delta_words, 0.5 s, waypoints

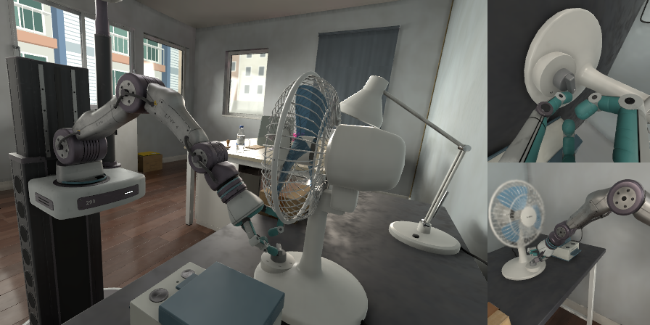R 77 260 441, 63 71 -32, 46 -68 -57, 9, tips 0 -1 124, 14 8 91, -14 8 91. Camera 326, 1 20 98, 100 -7 0

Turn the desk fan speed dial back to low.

R right 4 near 1 tipaway 0 open 1t500504499i500500500m500500500
